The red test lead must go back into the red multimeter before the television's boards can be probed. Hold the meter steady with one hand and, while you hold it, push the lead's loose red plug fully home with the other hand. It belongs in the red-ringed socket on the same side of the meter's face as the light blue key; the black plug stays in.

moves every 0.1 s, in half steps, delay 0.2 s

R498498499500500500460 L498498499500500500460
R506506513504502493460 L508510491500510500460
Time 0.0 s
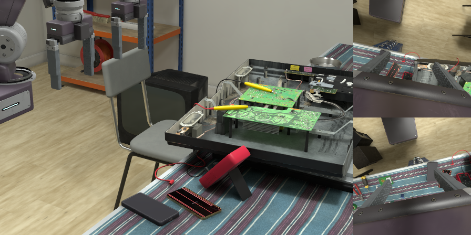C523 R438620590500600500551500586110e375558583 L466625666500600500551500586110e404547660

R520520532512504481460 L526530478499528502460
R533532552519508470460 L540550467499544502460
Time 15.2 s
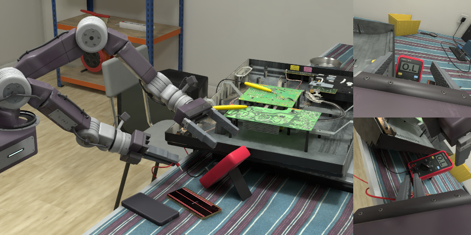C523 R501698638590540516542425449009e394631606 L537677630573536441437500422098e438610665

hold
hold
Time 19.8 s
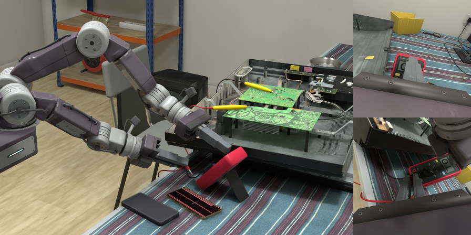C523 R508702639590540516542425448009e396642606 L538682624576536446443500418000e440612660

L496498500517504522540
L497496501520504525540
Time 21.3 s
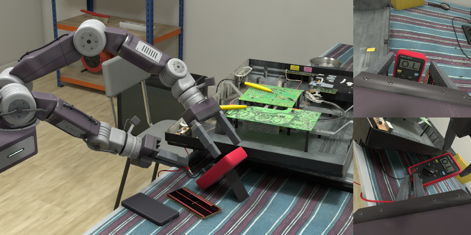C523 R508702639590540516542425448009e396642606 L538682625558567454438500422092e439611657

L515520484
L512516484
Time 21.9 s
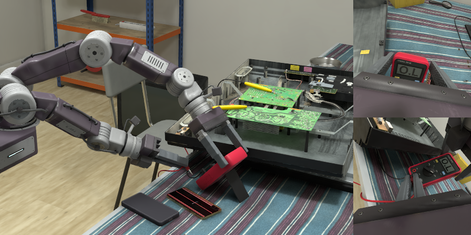C523 R508702639590540516542425448009e396642606 L543688621558567454438500422092e443618655

hold
hold
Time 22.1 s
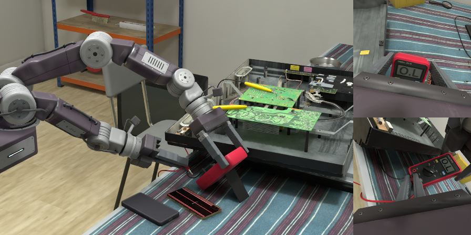C523 R508702639590540516542425448009e396642606 L543688621558567454438500422092e444619655

L496496500500500500460
L496498500500500500460
L497498501500500500460
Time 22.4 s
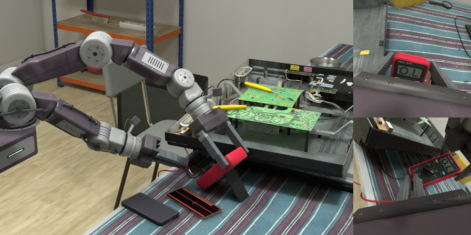C523 R508702639590540516542425448009e396642606 L543688621558567454438500422092e444619655

L498498499500500500490
L497498498501500498490
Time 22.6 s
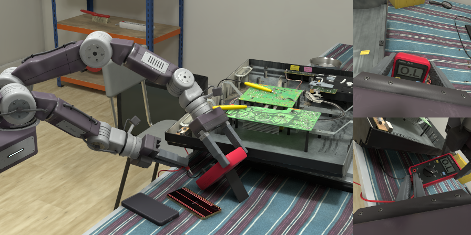C523 R508702639590540516542425448009e396642606 L543688621558567454438500422082e444619655

L497498498501500498490
hold
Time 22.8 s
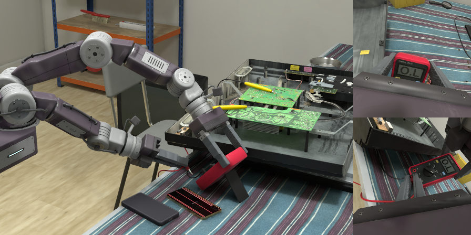C523 R508702639590540516542425448009e396642606 L543688621558567454438499422082e444619655

hold
hold
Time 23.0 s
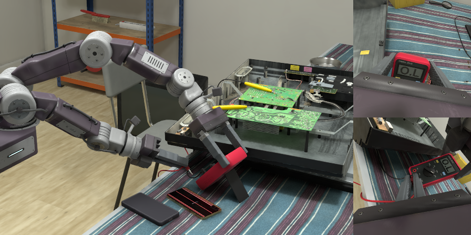C523 R508702639590540516542425448009e396642606 L543688621558567454438500422082e444618655

hold
L492494502
L487492506500498500500
L480490509500496500500
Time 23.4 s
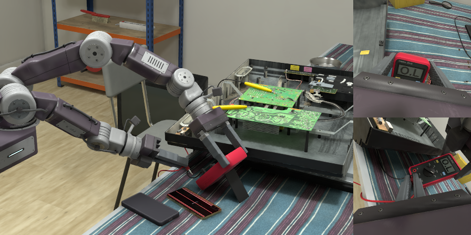C523 R508702639590540516542425448009e396642606 L543688621558567454438500422082e444618655

L477490509500494500500
L479494508500494500500
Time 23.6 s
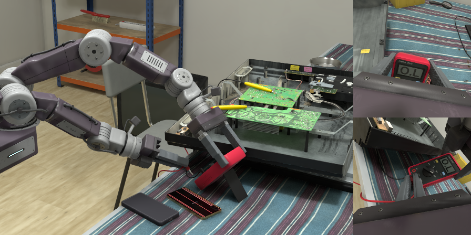C523 R509702639590540516542425448009e396642606 L542688621558567454439500421082e443617655

L481498507500496500500
R492496497 L487500506
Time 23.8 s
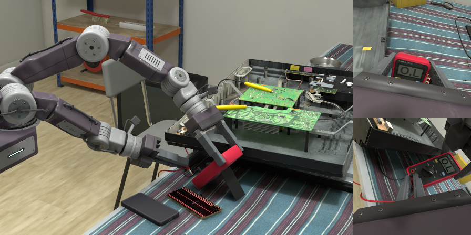C523 R509702639590540516542425448009e396642606 L540687622560567456441500420082e441614655

R489494498 L488502504502498501500
R492496497
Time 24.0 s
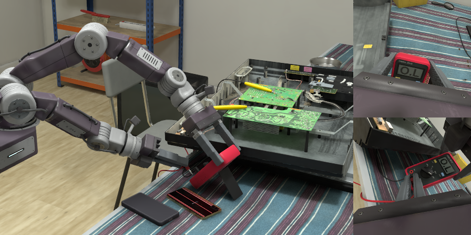C523 R508702639590540516542425448009e396642606 L538688623560567456442500419082e440612655

R498500496
hold
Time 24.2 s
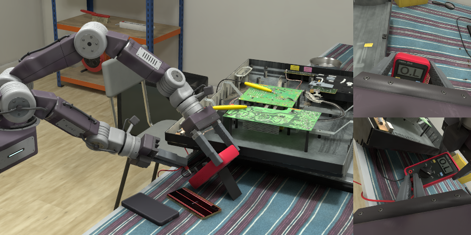C523 R508701639590539516542425448009e396640606 L538688623561567457442500418082e440612655

hold
R497496498
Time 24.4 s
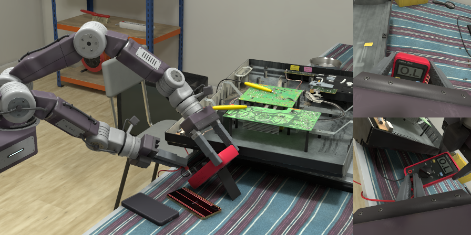C523 R508701639590540516542425448009e396640606 L537688623561567457442500418082e440612655

hold
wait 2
R498498499
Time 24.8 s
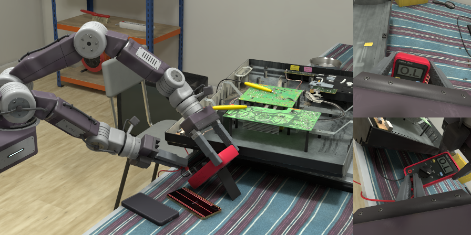C523 R508702639590540516542425448009e396641606 L537688623560567457442500418082e440612655

R500500500501502498500
R503500499501504498500
R504502498
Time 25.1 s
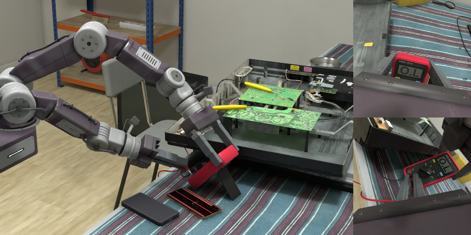C523 R508702639590540516542425448009e396641606 L537688623560567457442500418082e440612655

R505504496500502500500
R504504493
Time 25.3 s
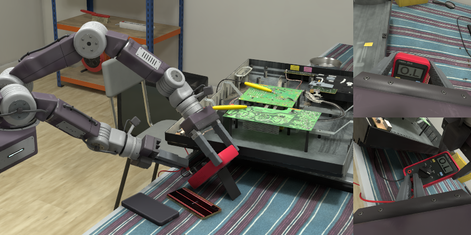C523 R509702639591539515541425447009e396642606 L537688623560567457442500418082e440612655

R504504493
R504504493
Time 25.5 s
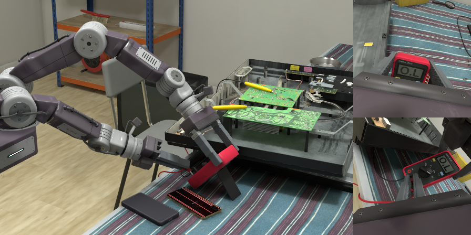C523 R509703639591539514540425447009e397644606 L537688623560567457442500418082e440612655

R503506495
R504506493
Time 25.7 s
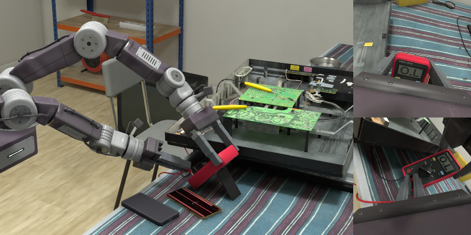C523 R511703638591539514540425447009e397645606 L537688623560567457442500418082e440612655

R504508490 L497498501
R505508492 L497498501500498500500
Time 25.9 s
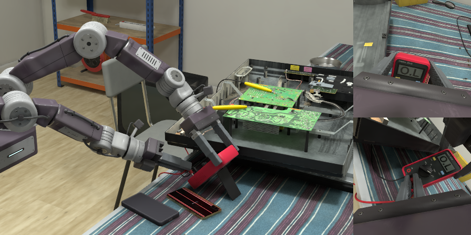C523 R511704638591539514540425447009e397647606 L537688623560567457442500418082e440612655

R504508490
R504510490
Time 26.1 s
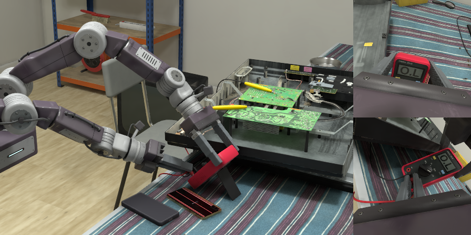C523 R512705637591539514540425447009e397648605 L537688623560567457442500419082e440612655

R508512488
R509514487
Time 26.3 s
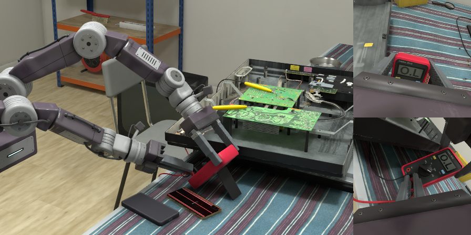C523 R512705637591539514540425447009e397650605 L537688623561567457442500419082e440612655

R509516487
R498500499500500500500 L500500500502500501500
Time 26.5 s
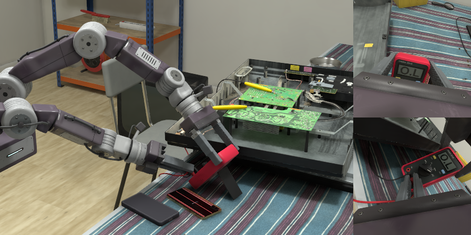C523 R513705637591538514540425447009e398651605 L537687623561566456442500419082e440612655

hold
hold
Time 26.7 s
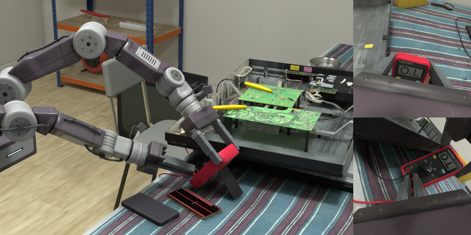C523 R513705636591538514540425447009e398653605 L538687623561566456441500419082e440612655

hold
R496498500 L497498498
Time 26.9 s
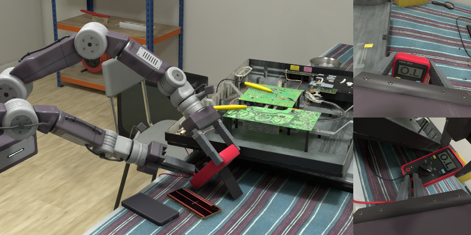C523 R513705636591538514540425447009e398652605 L538687623560567456441500419082e440612655

hold
hold
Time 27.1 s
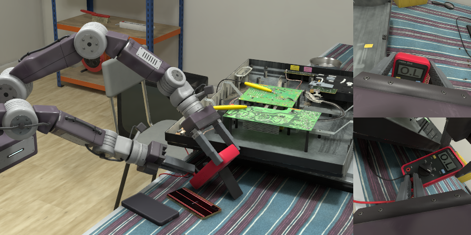C523 R513705636591538514540425447009e398652605 L538687623560567456441500419082e440612655

R497502498 L496498500
R500504496
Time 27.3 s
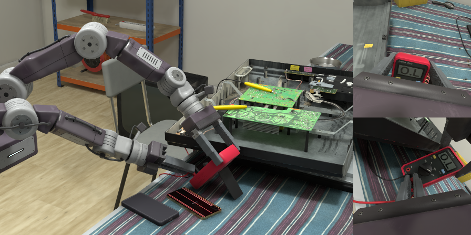C523 R513705636591538514540425447009e398652605 L538687623560567457441500419082e440612655

R503506495
R504508493
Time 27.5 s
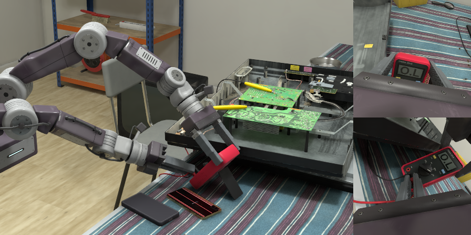C523 R513705636591538514539425447009e398652605 L538687623560567456441500419082e440612655

R506510490
R508514488
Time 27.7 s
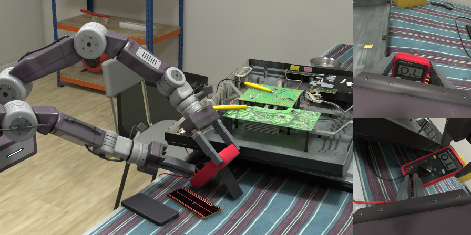C523 R513705636591538514540425447009e398653605 L538687623561566456441500419082e440612655

R509516487
R506516487 L496502500501496503500
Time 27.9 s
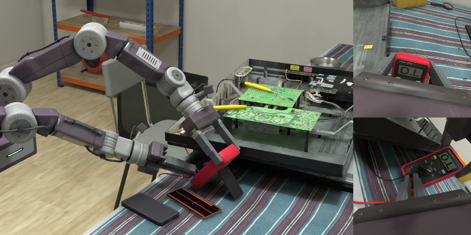C523 R514705636591538515540425448009e398655604 L538687623561566455440500420082e440613656

R506516487
L496504500
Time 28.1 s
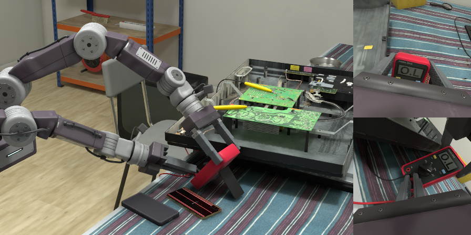C523 R515706636592537515539424448009e397657604 L538687623561566455440501420082e441613656

hold
hold
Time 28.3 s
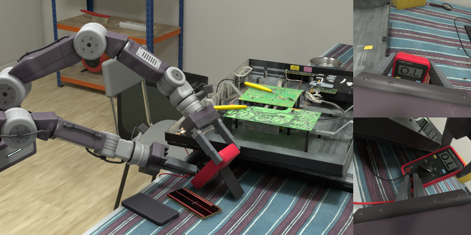C523 R515706636592537515539424448009e397658604 L538687623561565455440500420082e441613656

R502516485
R504516483
